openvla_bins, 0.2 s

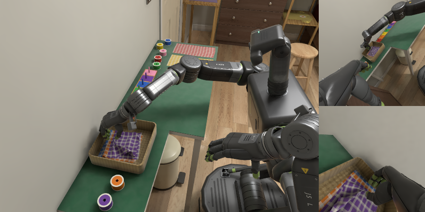R -194 127 946, -9 73 68, -100 -6 -7, 21, tips 15 29 125, 21 64 126, 4 65 126, -12 65 122, -28 66 109. L 196 150 603, 1 74 67, 81 39 -45, 96, tips 15 12 123, 21 -106 124, 4 -106 125, -13 -107 122, -28 -104 102. Base. Camera 1598, -1 -75 -67

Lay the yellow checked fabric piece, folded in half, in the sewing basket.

127 119 119 128 126 132 55 128 128 128 128 128 128 128 128 128 128 128 128 128 128 128 128 128 128 128 128 128 255 128 128 128 128 128 128 128 128 128 128 128 128 128 128 128 128 128 128
